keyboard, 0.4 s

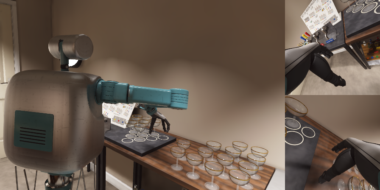R 116 412 1165, 1 100 -2, 91 0 42, 95, tips 15 -9 124, 21 99 126, 4 103 125. L -417 463 1247, 0 100 0, -23 0 -97, 88, tips 15 5 124, 21 -98 125, 4 -98 125. Base. Camera 555, 1 16 99, 100 -4 0

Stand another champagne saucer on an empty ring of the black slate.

R> d80 s39 i1
